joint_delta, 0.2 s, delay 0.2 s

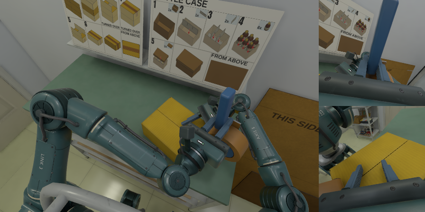R joints 91 26 -78 65 -33 96 -81, 463 -41 119, -55 67 -49, 77 63 0, 50. L joints 137 4 -99 113 -141 78 120, 436 -127 299, 94 -34 1, -34 -93 17, 22. Torso joints 220. Base. Camera 167 -62 679, 52 24 -82, 41 -91 -1

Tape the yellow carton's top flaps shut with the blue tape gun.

R515507499470491470534500 L484549488537480489538487 B500500500
